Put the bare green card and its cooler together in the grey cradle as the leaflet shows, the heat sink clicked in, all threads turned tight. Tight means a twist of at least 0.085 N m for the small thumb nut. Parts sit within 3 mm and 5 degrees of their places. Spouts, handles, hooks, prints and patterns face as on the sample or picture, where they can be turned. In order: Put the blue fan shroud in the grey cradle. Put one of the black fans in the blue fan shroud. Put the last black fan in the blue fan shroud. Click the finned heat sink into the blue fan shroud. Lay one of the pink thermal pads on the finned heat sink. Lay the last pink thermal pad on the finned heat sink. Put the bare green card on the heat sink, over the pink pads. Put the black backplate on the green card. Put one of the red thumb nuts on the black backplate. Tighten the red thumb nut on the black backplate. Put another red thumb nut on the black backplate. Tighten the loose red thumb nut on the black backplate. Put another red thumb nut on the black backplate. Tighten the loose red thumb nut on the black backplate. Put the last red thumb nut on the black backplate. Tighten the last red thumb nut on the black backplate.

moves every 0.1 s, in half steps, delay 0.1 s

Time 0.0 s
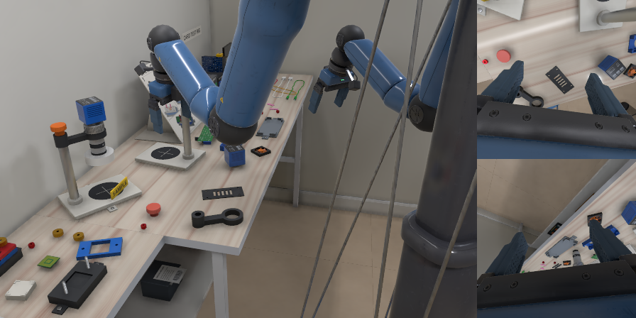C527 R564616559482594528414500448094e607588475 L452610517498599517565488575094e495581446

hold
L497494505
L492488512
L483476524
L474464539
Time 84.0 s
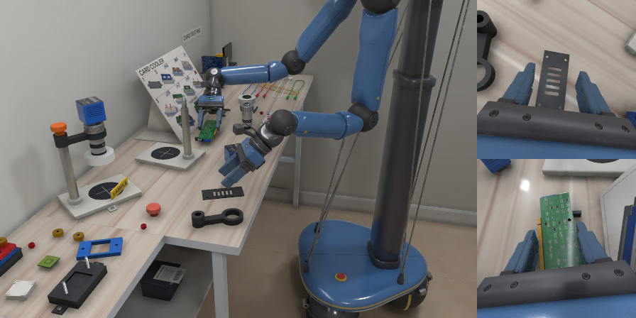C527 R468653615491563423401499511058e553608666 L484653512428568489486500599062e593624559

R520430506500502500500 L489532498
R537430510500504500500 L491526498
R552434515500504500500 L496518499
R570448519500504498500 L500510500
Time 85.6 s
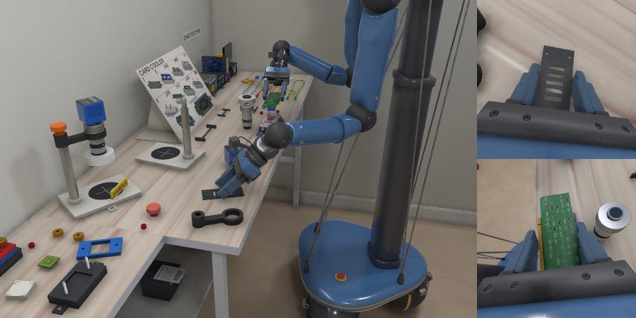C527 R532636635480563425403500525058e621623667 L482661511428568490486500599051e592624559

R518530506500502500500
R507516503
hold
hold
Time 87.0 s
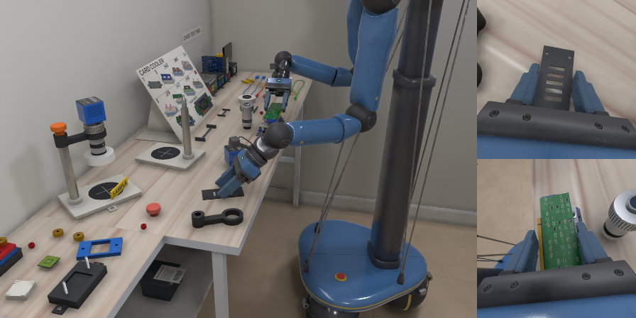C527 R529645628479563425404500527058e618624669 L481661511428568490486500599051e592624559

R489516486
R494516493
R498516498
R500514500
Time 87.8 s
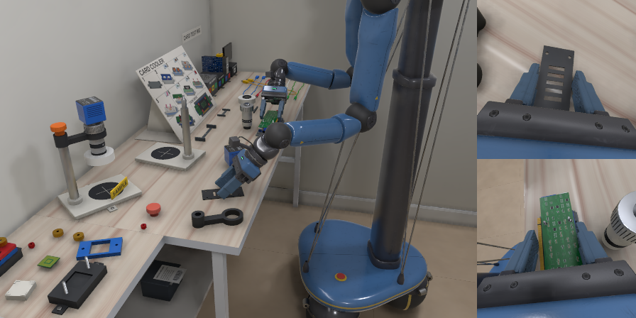C527 R526651625479563425404500527058e618624669 L481661511428568490486500599051e592624559

hold
R502500500502500498510
hold
R500500500500500500500
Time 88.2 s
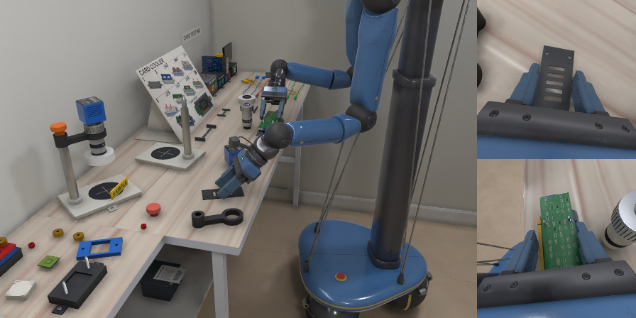C527 R526651625479563425404500527059e618624669 L481661511428568490486500599051e592624559

hold
R500496500 L500496500
R500492500 L500490500
R500482500 L500480502
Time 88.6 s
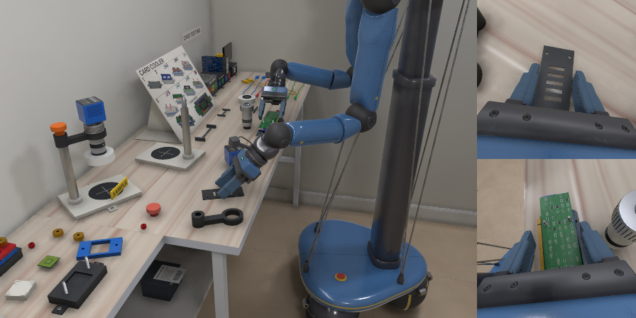C527 R526650625479563425404500527068e618624669 L481660511428568489486500599051e592624559

R500472500 L501468504
R500462502 L504458509498504498500
R499454504500502500500 L509454523495510497500
R495450513500506500500 L513458538493518495500
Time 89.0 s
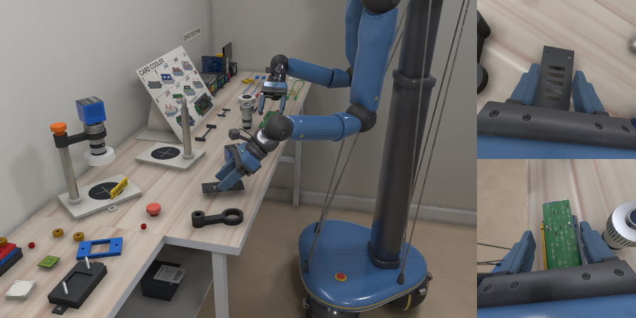C527 R526643626479563425404500527068e616624669 L482653513428569490488502599051e593624559

R489448525500508500500 L518462553490524494500
R484458538500512500500 L523464565490530492500
R478476550500516500500 L524468572488534490500
R477498552500518500500 L524468572488534492500
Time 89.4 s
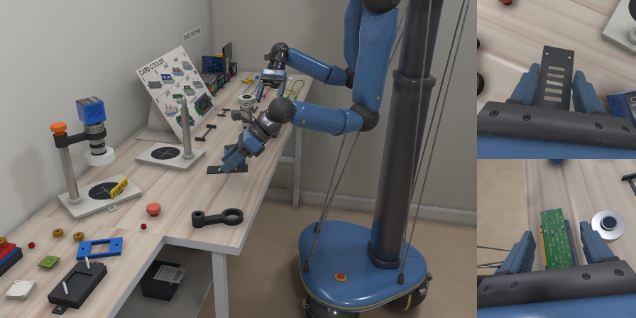C527 R523634632473563427406500535068e614624668 L486644525431572499508509599051e596625561

R480518548500516500500 L525468574489534494500
R486526538500512500500 L525474576490536494500
R491524523500510500500 L525478576492536493500
R494516511 L523484577494536493500
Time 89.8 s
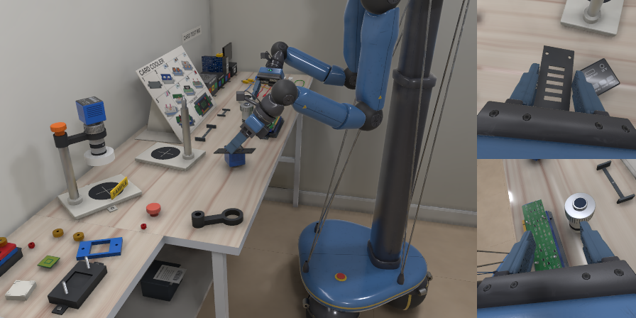C527 R519637642465563431411500545068e615624667 L492638542436576510534517592051e599625562

R499508504 L524494579496538491500
L524500581498538490500
L523502583500536492500
L523504583502536491500
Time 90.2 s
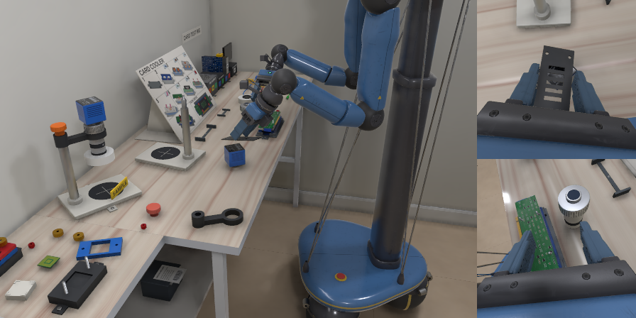C527 R519639643464563431411500546068e615624667 L497637560446580524559517579051e599625562

L525504583505538493500
L524504581505538495500
L524504579505538495500
L524504572505536495500
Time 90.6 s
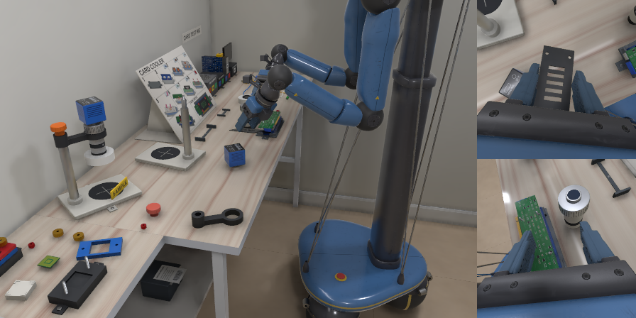C527 R519639643464563431411500546068e615624667 L503638580461582541582511556051e598625562

L528504563505536495500
L531504557505536495500
L536506549507536492500
L536508543507536492500
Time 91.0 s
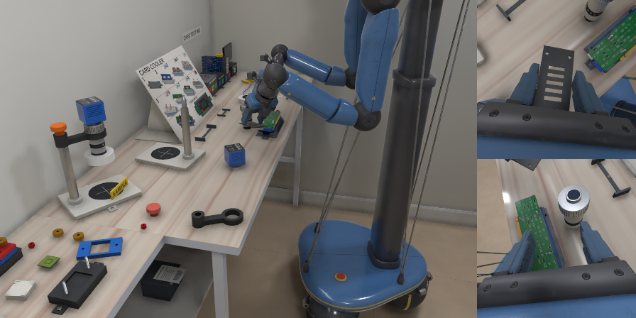C527 R519639643464563431411500546068e615624667 L509639592475582552594507535051e596625562

L535506539507536494500
L537506539509536494500
L537506539511536495500
L537506539514536497500
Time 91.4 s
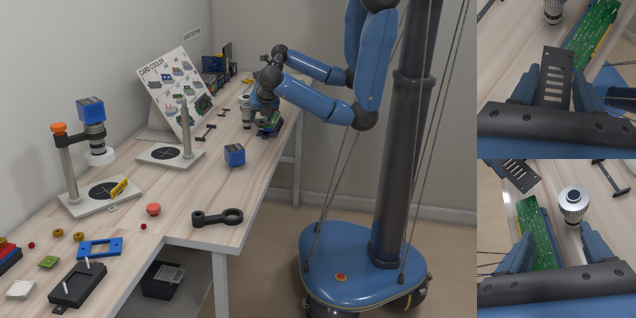C527 R519639643464563431411500546068e615624667 L517641601495579561600501508051e594624562

L537504539516534497500
L535504537514532497500
L530504532514528497500
L524502523512520499500
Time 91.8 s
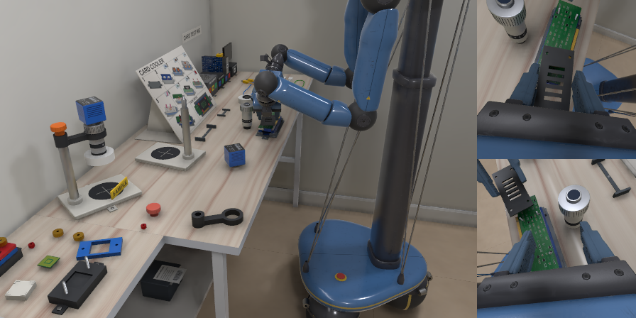C527 R519639643464563431411500546068e615624667 L525642610513572568598499482051e593624562

L516500515508512500500
L510500508504508499500
hold
hold
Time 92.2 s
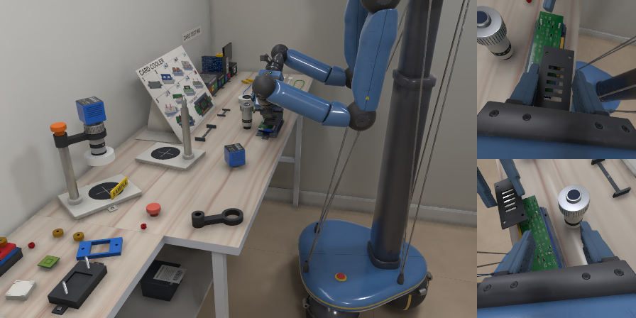C527 R519639643464563431411500546068e615624667 L528642613520568570596500473051e593624562

hold
L498500511
L498502521
L500502537
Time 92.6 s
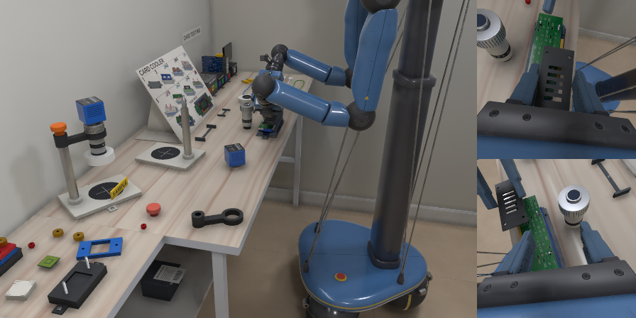C527 R519639643464563431411500546068e615624667 L528643615520568570596500473051e592624562

L499502549
L499504560
L497508562
L498510554
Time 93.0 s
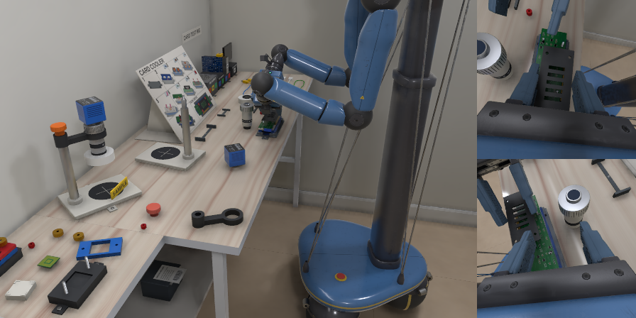C527 R519639643464563431411500546068e615624667 L528644628520569570596500473051e590624564

L498512539
L501514522
L502518510
L500516502
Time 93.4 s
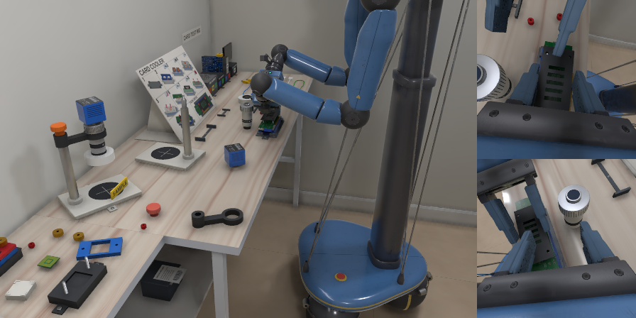C527 R519639643464563431411500546068e615624667 L528647634520568570596500473051e589624565

L500514498
L500510498
L500506500
hold
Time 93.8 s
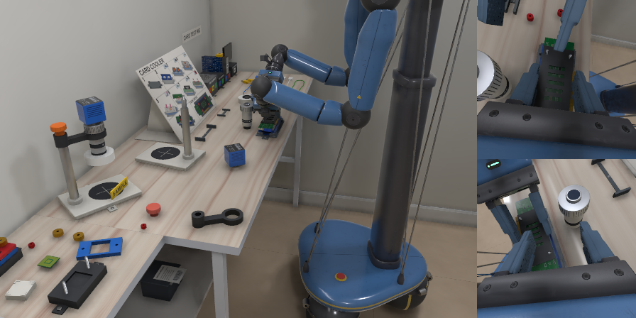C527 R519639643464563431411500546068e615624667 L527650634520568570596500473051e589624565

hold
L500500500500500500510
L500500500500500500507
hold
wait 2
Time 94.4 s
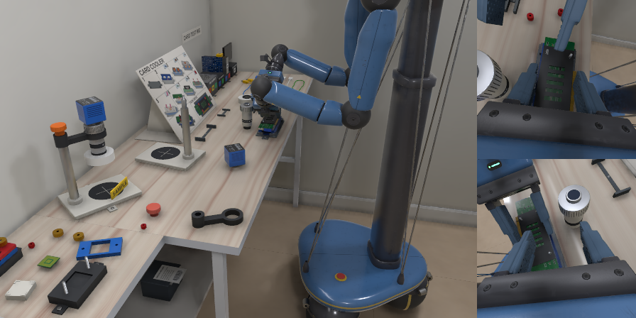C527 R519639643464563431411500546068e615624667 L527650634520568570596500473061e589624565

hold
L500498500
L500494500
L500488500
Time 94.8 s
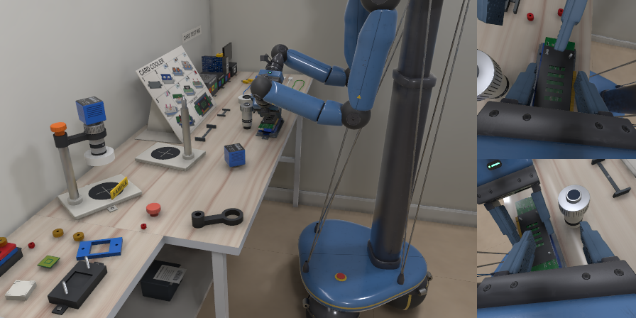C527 R519639643464563431411500546068e615624667 L527649634520568570596500473058e589624565

L500480500
L500470500
L500462500
L500456500
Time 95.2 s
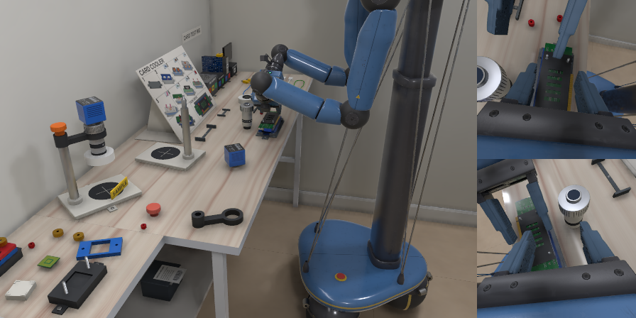C527 R519639643464563431411500546068e615624667 L527642634520568570596500473058e588624565

L500454500
L500458500
L500466500
L502476500
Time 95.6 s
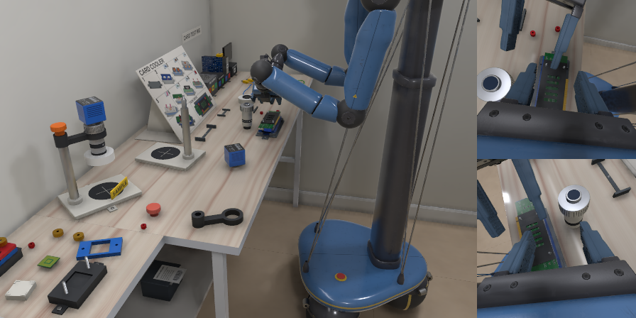C527 R519639643464563431411500546068e615624667 L527634634520569570596500473058e585624566

L502488500
hold
hold
B499500500
B490502500
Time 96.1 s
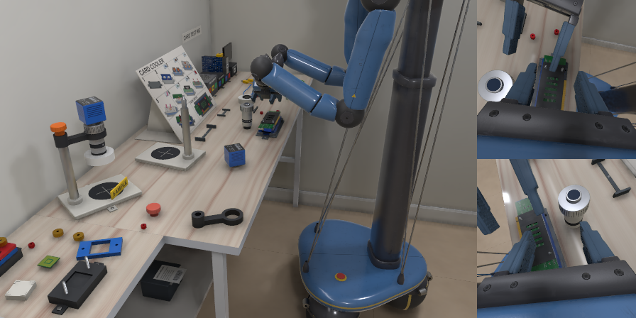C527 R519639643464563431411500546068e615624667 L528633633520568570596500473058e585624566

B476505500
L506496499 B462508500
B456509500
B459508500
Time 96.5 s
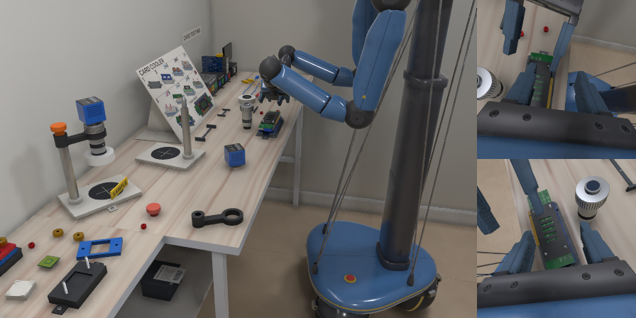C527 R532639639465563431411500546068e629624663 L541633630520568570596500473058e599624563

B471506500
B488503500
B500501499
B503503498
